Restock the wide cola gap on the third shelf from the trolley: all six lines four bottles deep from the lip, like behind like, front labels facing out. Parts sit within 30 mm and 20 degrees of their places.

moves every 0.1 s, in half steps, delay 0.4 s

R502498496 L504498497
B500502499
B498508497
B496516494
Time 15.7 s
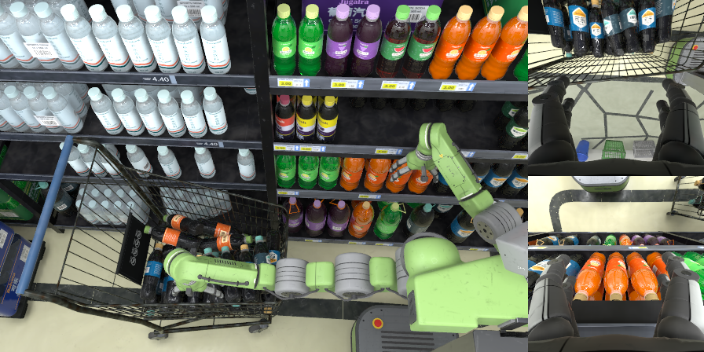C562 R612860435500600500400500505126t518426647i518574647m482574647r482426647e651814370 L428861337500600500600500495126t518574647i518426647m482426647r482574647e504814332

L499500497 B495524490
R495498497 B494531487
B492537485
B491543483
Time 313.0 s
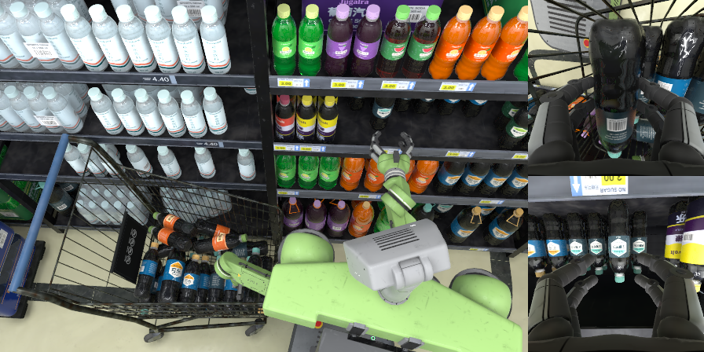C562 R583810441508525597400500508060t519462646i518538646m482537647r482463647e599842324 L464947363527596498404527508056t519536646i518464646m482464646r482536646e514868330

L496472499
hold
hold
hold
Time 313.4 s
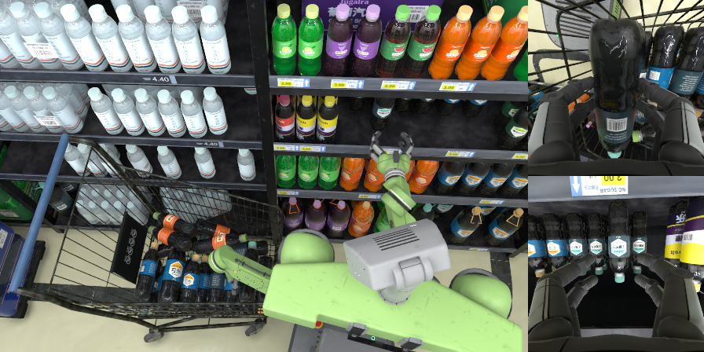C562 R582810441508525597400500508060t519462646i518538647m482537647r482463647e599842324 L462930363527596498404527508056t519536646i518464646m482464646r482536646e514865330

R489484495499494502500t500497501i500503500m500503500r500497500 L492482508498494506500
R475468493499486504500t500492501i500508500m500509500r500491500 L480466519497486512500
R458448488498478506500t500487500i500514500m500514500r500486500 L466446532496476522500
R445434482498470506500t500484500i500517500m500517500r500483500 L458432540494468528500
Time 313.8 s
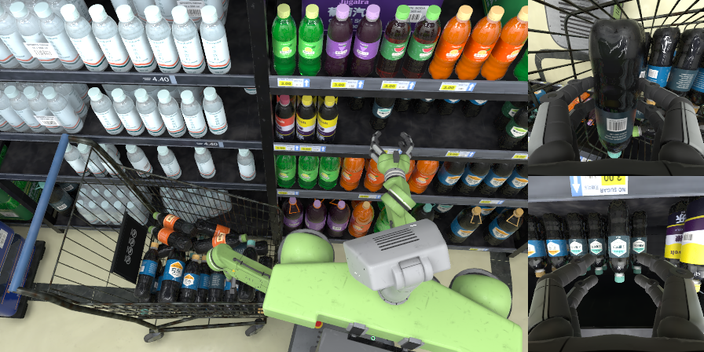C562 R582810441508525597400500508060t519462646i518538646m482537647r482463647e599842324 L461927363528596498404528508056t519536646i518464646m482464646r482536646e513864330

R433420473498464508500t500487500i500514500m500514500r500486500e486474536 L451418549495460532500
R426410467499460510500e483474547 L452412551498458537500
R426408461499458510500e485466548 L457408550499458539500e486494515
R429408455501456511500e487462548 L464410546499458539500
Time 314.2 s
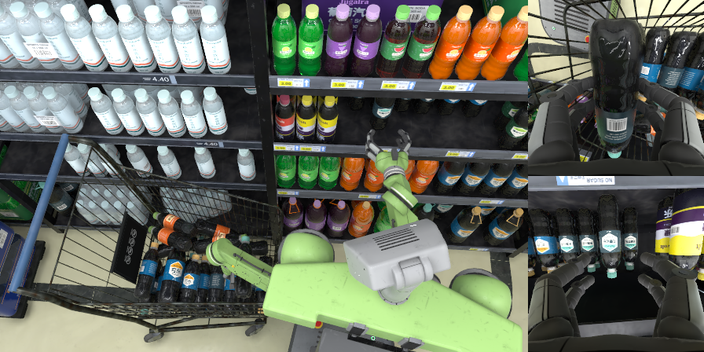C562 R575803440496526596400497497081t519451647i518548647m482548647r482452647e598838327 L456919369517599498402517495056t519536646i518464646m482464646r482536646e511862331

R433408450501452511500e490462551 L470410541501458540500
R437408445501450511500e496456551 L473412536503458542500
R440408440501446513500e500452552 L477414531504460545500e495492509
R443410436503444513500e504450551 L480416526504462545500e491500524
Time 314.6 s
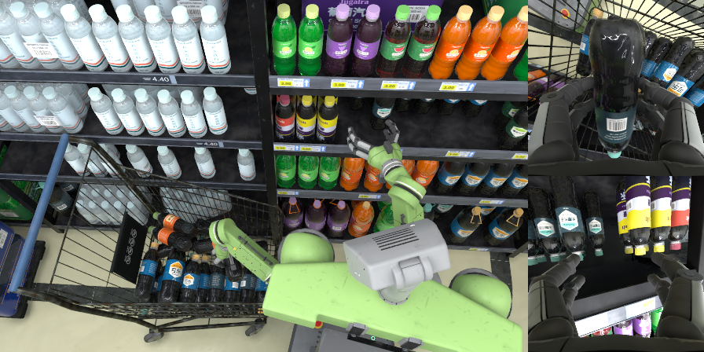C562 R561787434471526592404491473101t519441647i518559647m482559647r482441647e595833334 L446904378495600497405494469056t519536646i518464646m482464646r482536646e508861334

R449410432503442511500e508448554 L483416522504464545500e490500528
R454410427501442511500 L486414519506464545500
R459410424501442511500 L492414512505466547500
R459412422500442508500 L498414506505468547500
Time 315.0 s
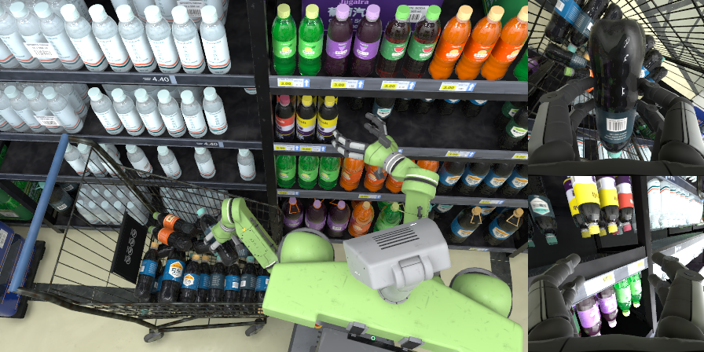C562 R544766422436521574424484438102t519441647i518559647m482559647r482441647e594822347 L439884387463592491428465440056t519536646i518464646m482464646r482536646e506858339

R460412420498442508500 L502412501505470549500
R460412420498444508500 L504410499504470551500
R462420427496448507500 L510410494502470551500
R467432439496456505500 L515408492502470551500
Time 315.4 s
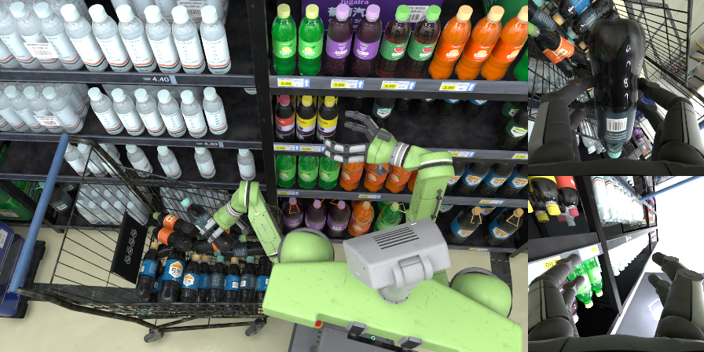C562 R534749408413515547451481415102t519441647i518559647m482559647r482441647e595813354 L435869390441579482456450426056t519536646i518464646m482464646r482536646e505858343

R478448452496468505500 L520406487500470552500
R487464465497480503500 L526404482498470551500
R496480478498488501500 L533402480494470550500
R501492488 L538402477492470550500
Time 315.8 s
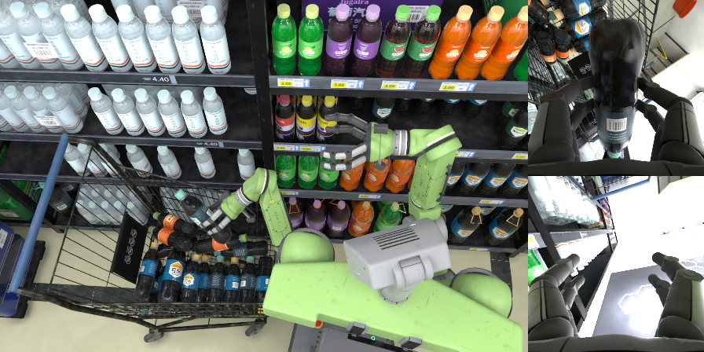C562 R525732392401511509489478403102t519441647i518559647m482559647r482441647e594797360 L435850390422554469493443418056t519536646i518464646m482464646r482536646e506857348

L544402477488466549500
R501498496 L548404476487464546500
L554404478486460542500
L558406477485458539500
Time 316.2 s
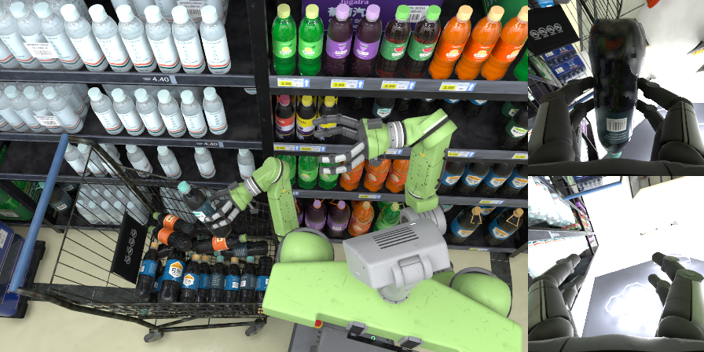C562 R521724384401510491506475403102t519441647i518559647m482559647r482441647e591789362 L441827387417520448536447423056t519536646i518464646m482464646r482536646e507855356

L562406478484456535500
L566406481486454534500
L569406482491450533500e480476542
L571410483491450531500e477478544
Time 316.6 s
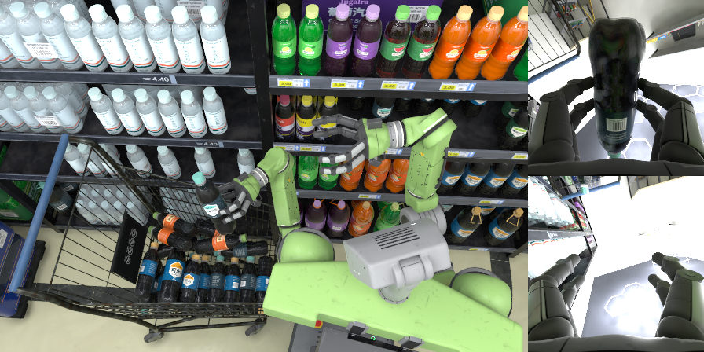C562 R521724384401510491506475403102t519441647i518559647m482559647r482441647e591789362 L450809383429493430566456439056t519536646i518464646m482464646r482536646e506852361

L573414485494448528500e474474541
L575414486499448527500e471464538
L577416486501446525500e469460535
L577416486502446523500
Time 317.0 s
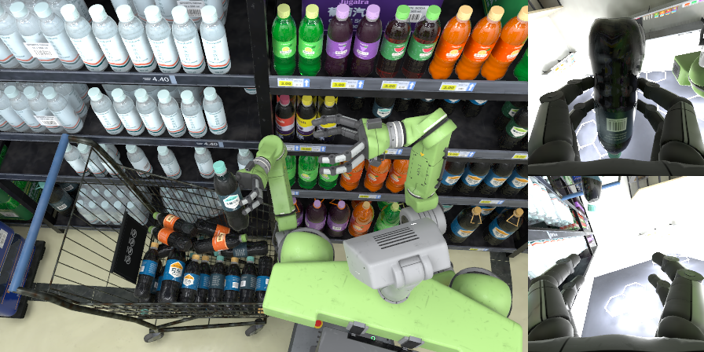C562 R521724384401509491506475403102t519441647i518559647m482559647r482441647e591789362 L465789379461471413591471469056t519536646i518464646m482464646r482536646e503847369

L576420488504446522500
L575424490505446520500
L569434492506448516500
L559444496505454512500
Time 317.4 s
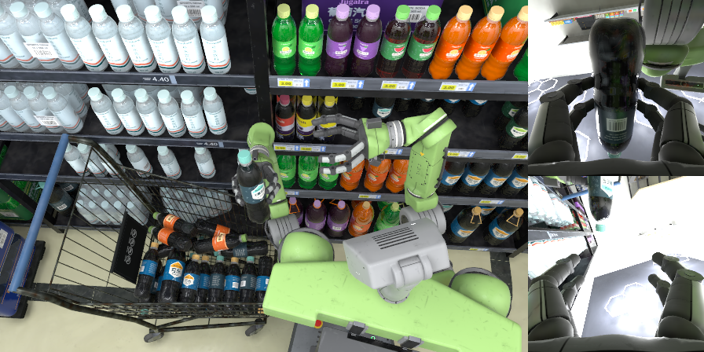C562 R521724384401509491506475403102t519441647i518559647m482559647r482441647e591789362 L481772377502466406599489506056t519536646i518464646m482464646r482536646e498840377

L544458498504466509500
L530472498503478505500
L516484496501488502500
L507492496
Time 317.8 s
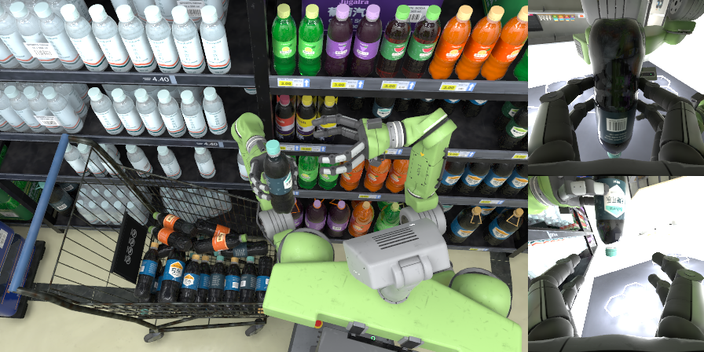C562 R521724384401509491506475403102t519441647i518559647m482559647r482441647e591789362 L500756376546474415588502547056t519536646i518464646m482464646r482536646e491826379

hold
hold
hold
hold
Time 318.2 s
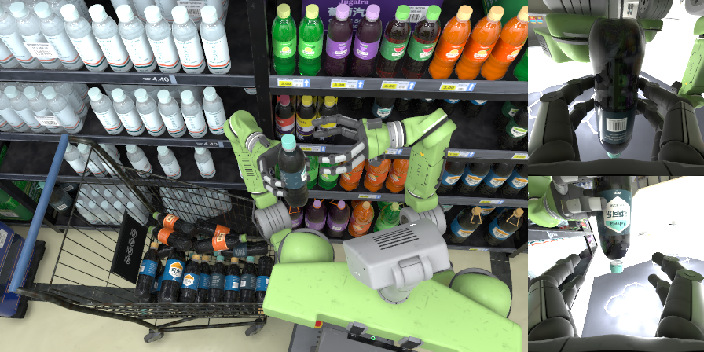C562 R521724384401509491506475403102t519441647i518559647m482559647r482441647e591789362 L505751377558478422581505559056t519536646i518464646m482464646r482536646e490822379

R504498495 L504496493
R504498493 L505496491
hold
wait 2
R477506492504504501500t500503500i500498500m500499500r500501500
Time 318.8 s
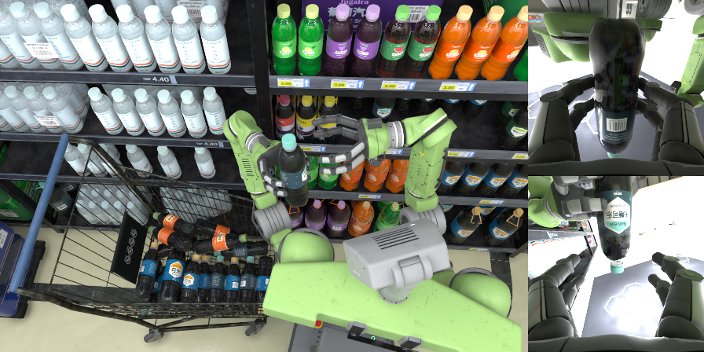C562 R521724384401509491506475403102t519441647i518559647m482559647r482441647e591789362 L505751377558478422581505559056t519536646i518464646m482464646r482536646e490822379

R454512485508508502500t500508500i500493500m500493500r500507500
R440512483506508502500t500512500i500488500m500489500r500511500
R442508484504506501500i500488500m500489500r500511500
R449508490502504501500i500488500m500489500r500511500
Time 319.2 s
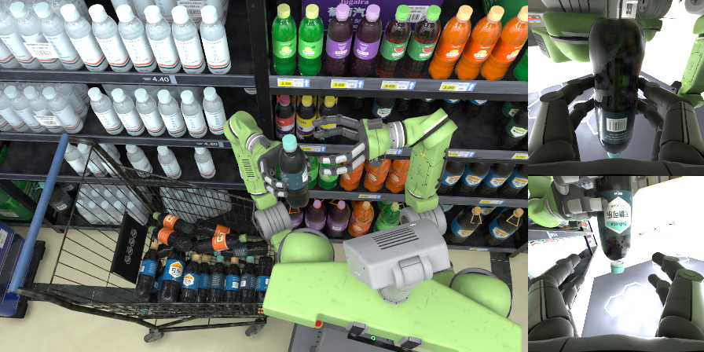C562 R521723384401509491506475403102t519441647i518559647m482559647r482441647e591789362 L506751376558477422581505559056t519536646i518464646m482464646r482536646e490822378

R462504494502502501500t500503500i500488500m500488500r500511500
R480502497t500504500i500488500m500488500r500511500
Rt500507500i500488500m500488500r500512500
Rt500508500i500497500m500488500r500512500
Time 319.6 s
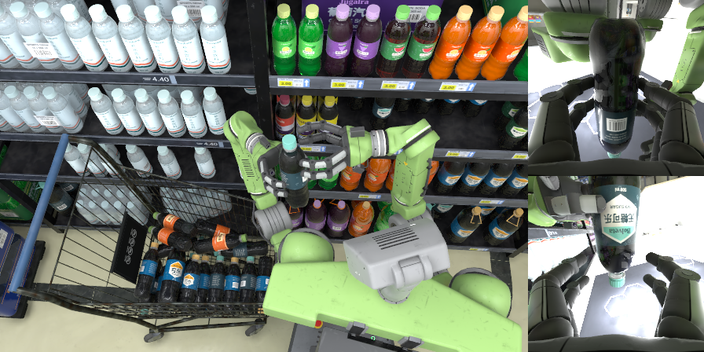C562 R508726381400509497502479402078t519453647i518547647m482548647r482452647e581793359 L505751376558478422581505559056t519536646i518464646m482464646r482536646e490822378

Rt500510500i500502500m500488500r500512500
Rt499500500m500487500r500513500
Rm500487500r500513500
Rm500498500
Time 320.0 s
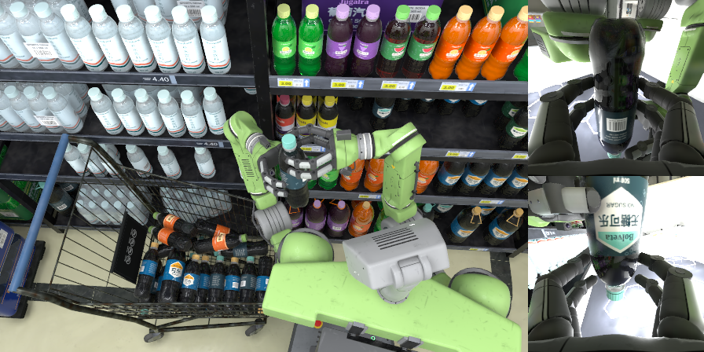C562 R504727381400509497501480402063t519457647i518536647m482535647r482464647e579793358 L505751377558477422581505559056t519536646i518464646m482464646r482536646e490822378

Rt500516497i500480496m500481492r500519492
Rt501531491i500460487m500463480r500537480
Rt501539485i500448476m500452468r500548468
Rt500537486m500453470r500546470
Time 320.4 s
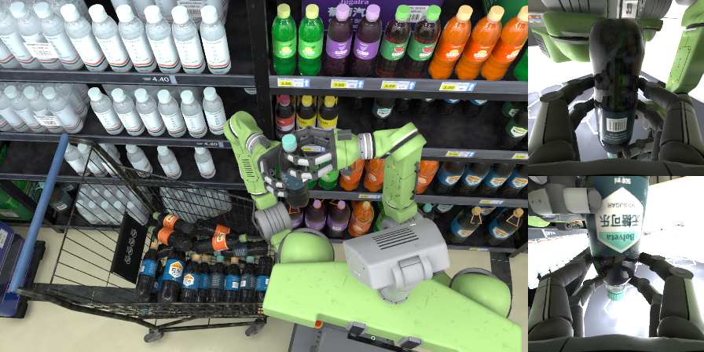C562 R504727381400509497501480402062t518461647i518539647m482524648r482476648e579793358 L505751376558477422581505559056t519536646i518464646m482464646r482536646e490823378

Rm500454471r500545471 Lt499465487i501551476r501451478
Rr500544472
hold
R501498496
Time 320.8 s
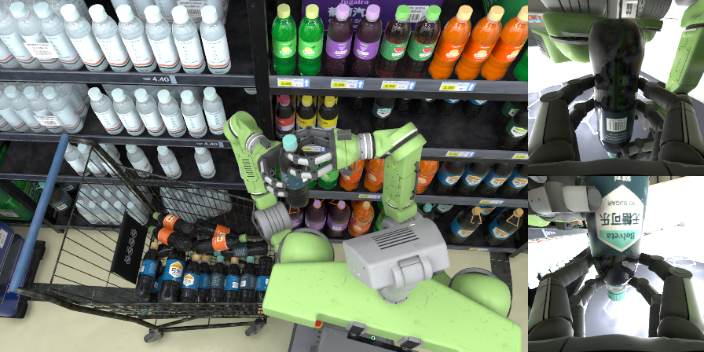C562 R504727382400509497501480402054t519466646i518536646m482521646r482480646e579793358 L506751376558478422581505559055t519535646i518464646m482464646r482536646e490823378

R501496496
R503492497
R503490497
hold
hold
